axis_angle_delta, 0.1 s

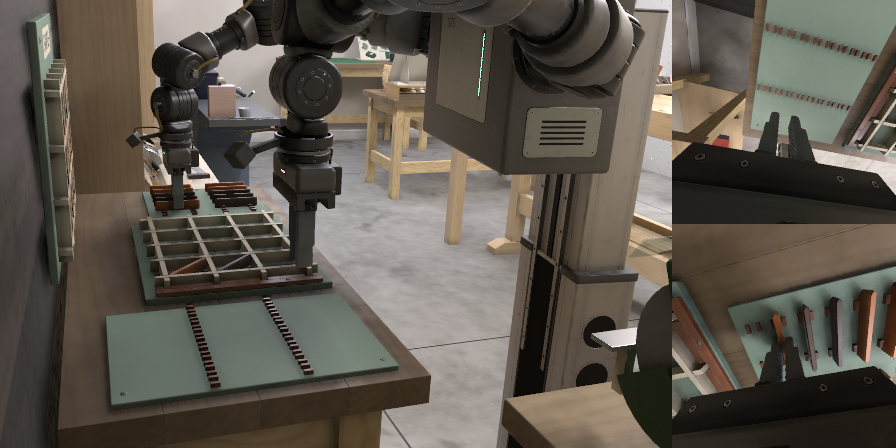R 590 -389 18, 0 0 -100, 12 -99 0, 6. L 435 273 135, 0 0 -100, 12 -99 0, 15. Camera 574 1086 437, -21 -93 -30, -98 21 4

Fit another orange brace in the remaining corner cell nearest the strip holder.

right position: -0.1 0.3 2.5; gripper: 0.0
left position: 0.0 0.0 0.0
